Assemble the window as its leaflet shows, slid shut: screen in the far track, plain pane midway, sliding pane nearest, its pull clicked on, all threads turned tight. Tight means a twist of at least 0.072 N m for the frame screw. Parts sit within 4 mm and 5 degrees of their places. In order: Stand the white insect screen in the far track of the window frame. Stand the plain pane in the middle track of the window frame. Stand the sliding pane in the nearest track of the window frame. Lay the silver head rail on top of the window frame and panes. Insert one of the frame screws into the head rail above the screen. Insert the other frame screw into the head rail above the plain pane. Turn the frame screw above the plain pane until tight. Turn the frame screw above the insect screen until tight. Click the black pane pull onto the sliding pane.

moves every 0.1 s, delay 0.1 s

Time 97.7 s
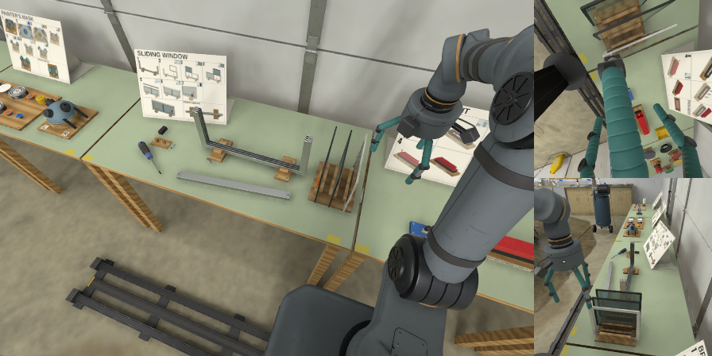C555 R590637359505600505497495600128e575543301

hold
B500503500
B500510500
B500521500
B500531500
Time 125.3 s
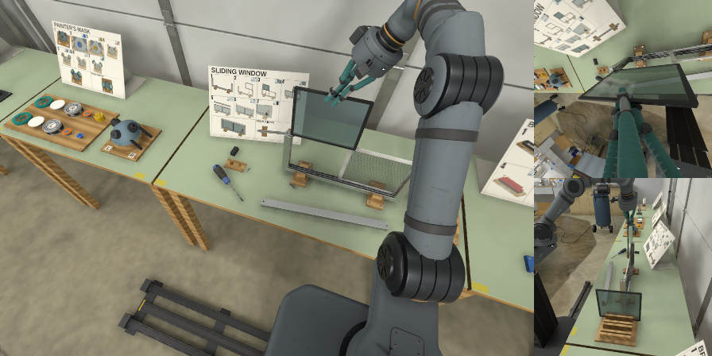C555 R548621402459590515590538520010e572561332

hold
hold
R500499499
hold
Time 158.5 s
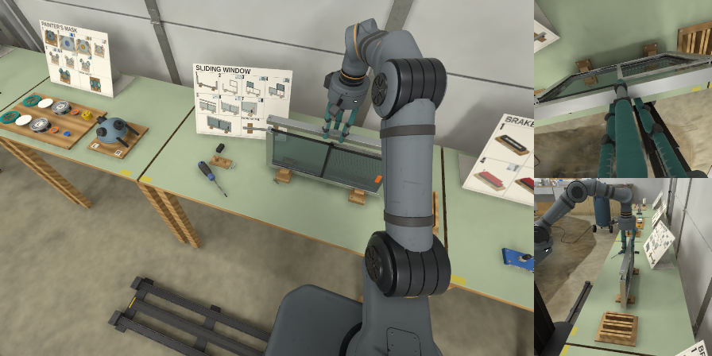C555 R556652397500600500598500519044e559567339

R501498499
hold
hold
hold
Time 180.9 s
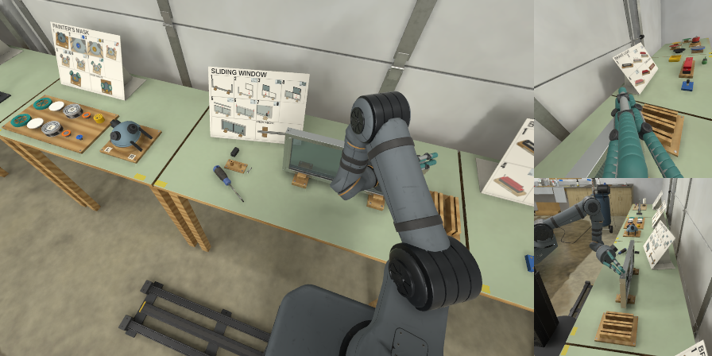C555 R625653373593507535534453419010e557588346

hold
hold
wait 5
R500501500
R500502500
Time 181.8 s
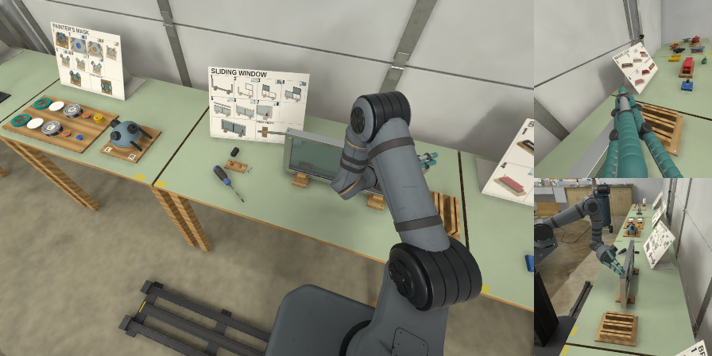C555 R625653373593508535535453419010e557588346

R500503500
hold
hold
R501502501
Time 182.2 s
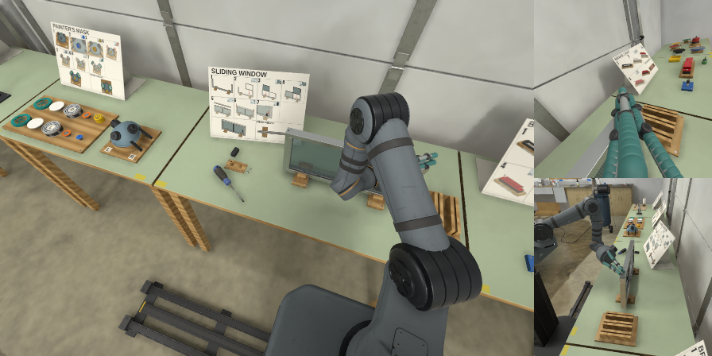C555 R625653373593507535534453419010e557589347

R500502501
R501502500
hold
hold
R500503499
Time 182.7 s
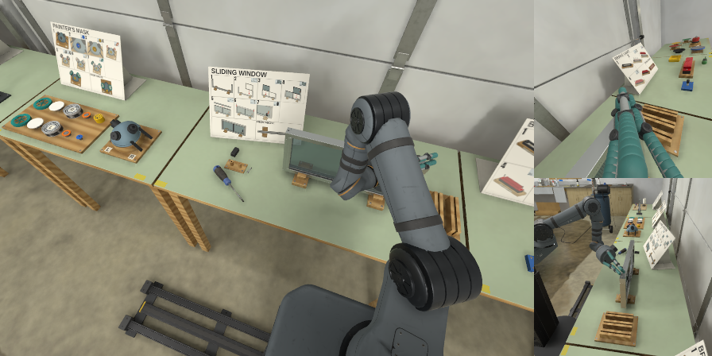C555 R625653373593507535535453419010e557588347

R499502500
hold
R499502501
R499503502
R500502502
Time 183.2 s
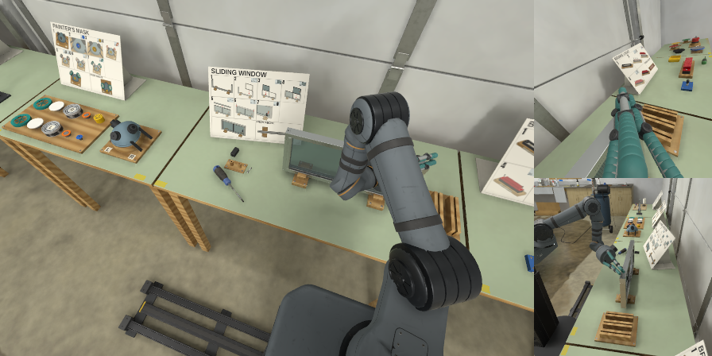C555 R625653373593507535534453419010e557588347

R500502503
hold
R501503503500500501500
R502503502
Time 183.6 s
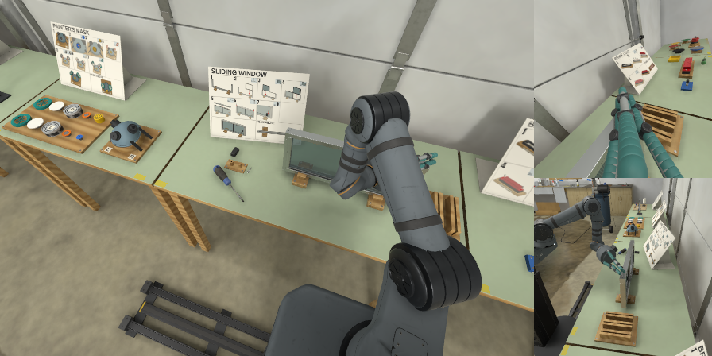C555 R625653373593508535534453419010e557588347

R502502500
hold
R501503499
R501503498
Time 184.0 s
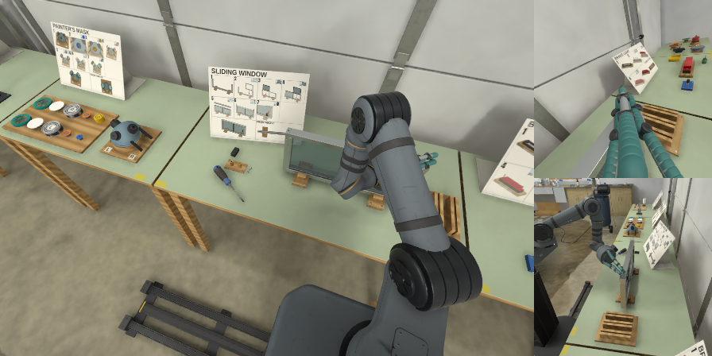C555 R626653373593508535534453419010e557588347

R501502497
R500502497
R499502498
R498502498
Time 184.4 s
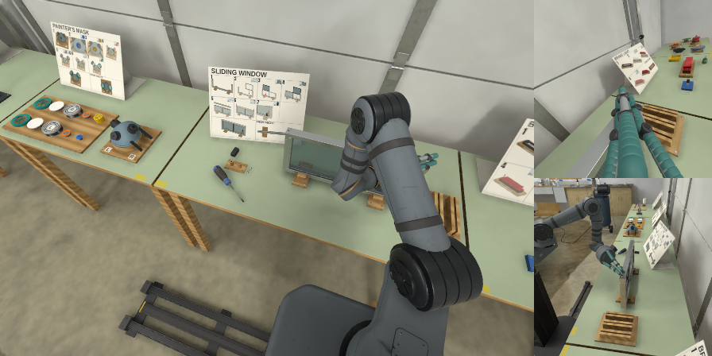C555 R626653372593508535535453419010e557588346

R498502499
R498503501
R497502503
R497502504
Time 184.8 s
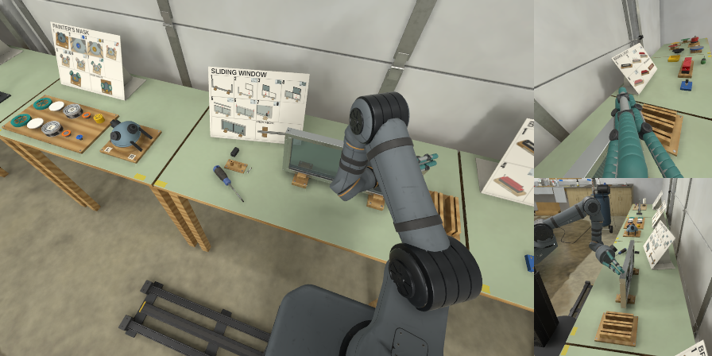C555 R625653372594507535534453418010e557588347

R497503505
R498502505
hold
R500503504
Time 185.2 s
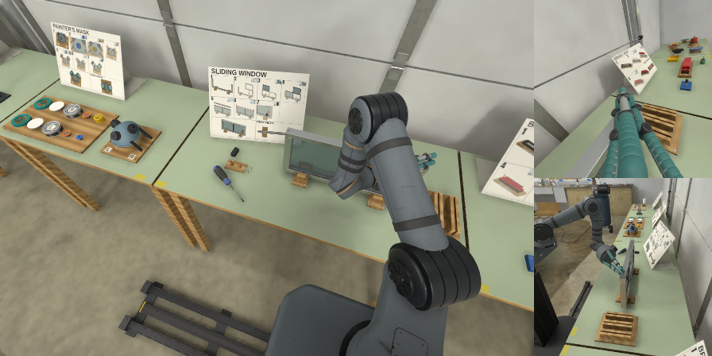C555 R625653373594508534534453419010e556588347

hold
R501502503
R503502503
R503503503
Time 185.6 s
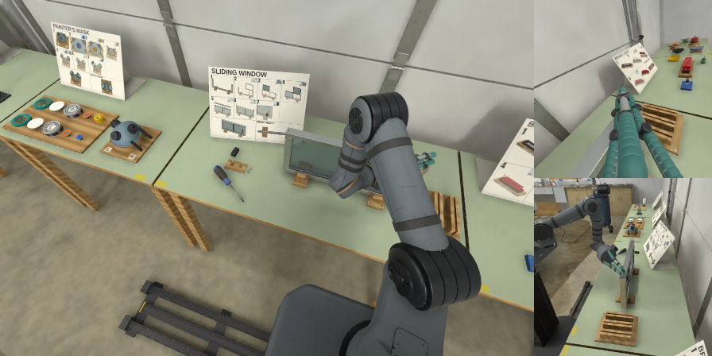C555 R625653374594508535534453419010e557588347

R503503501
R503502500
R503502499
R503503499
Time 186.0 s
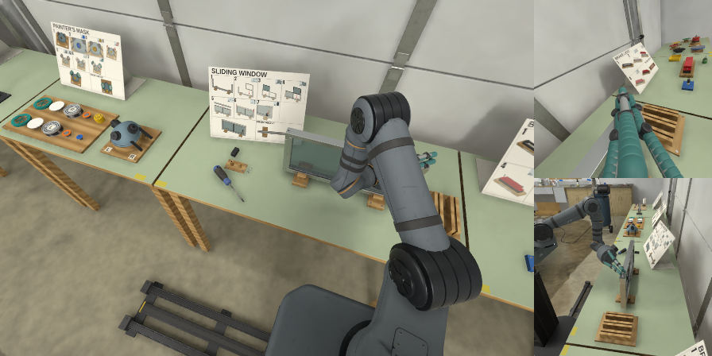C555 R626653374593508535534453419010e558588347

R504503498
R503502497
R503502497
R503502497
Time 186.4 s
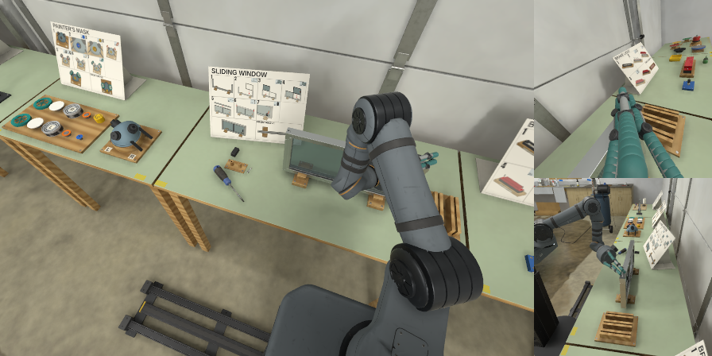C555 R626653373593508535535453419010e558588346

R502502497
R500502498
hold
R499501500
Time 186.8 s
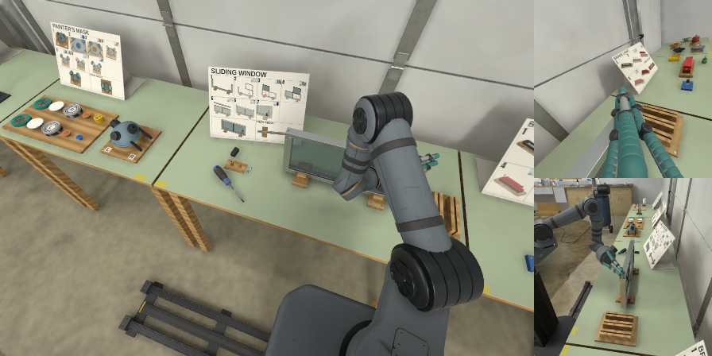C555 R626654372593508535535453419011e558588346

R499501500
R499502500500499500500
hold
R500501500
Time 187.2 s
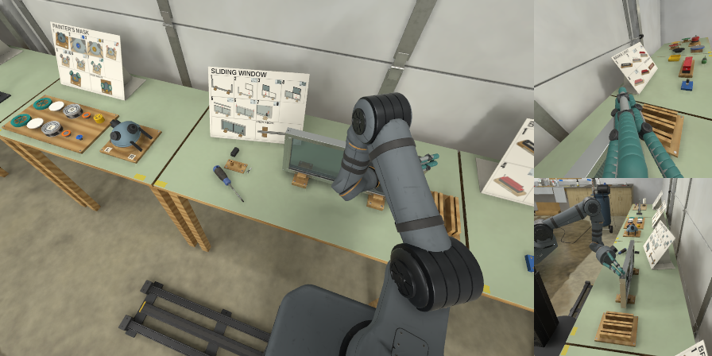C555 R626654373593508535535453419011e558589346

R500501500
R500502500
hold
R500501500
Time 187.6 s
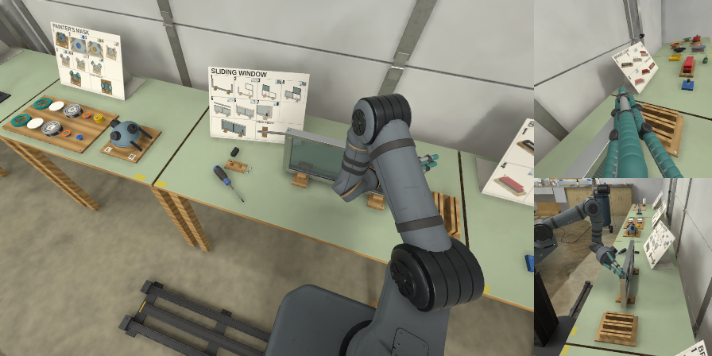C555 R627655373593508536535453419011e558590347

R500502500
hold
R500502500
R500502500
